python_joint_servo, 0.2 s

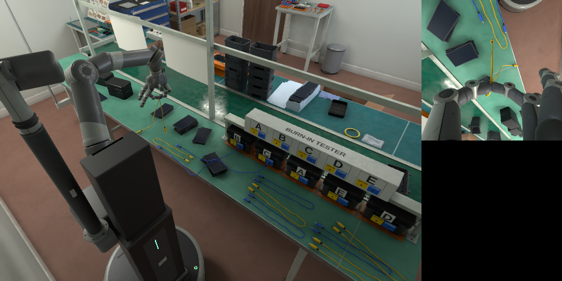R joints 18 39 -63 88 -110 -85 53, 399 -508 1037, 17 -4 -99, 43 90 4, 0, tips 0 -12 158, 30 105 172, 0 7 161, -30 105 171. Torso joints 705. Base. Camera -714 204 1868, 52 -53 -68, -73 -68 -3
arm.servo_j([0.312, 0.678, -1.092, 1.536, -1.924, -1.488, 0.923])
arm.gripper.move(0.000)
arm.move_thumb(0.000, -0.012, 0.158)
arm.move_index(0.030, 0.105, 0.172)
arm.move_middle(0.000, 0.007, 0.161)
arm.move_ring(-0.030, 0.105, 0.171)
torso.move(0.705)
base.move(0.000, 0.000, 0.000)

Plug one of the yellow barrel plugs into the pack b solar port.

arm.servo_j([0.380, 0.688, -1.047, 1.436, -1.881, -1.533, 0.920])
arm.move_thumb(0.000, -0.009, 0.156)
arm.move_index(0.030, 0.104, 0.172)
arm.move_middle(0.000, 0.002, 0.157)
arm.move_ring(-0.030, 0.104, 0.171)
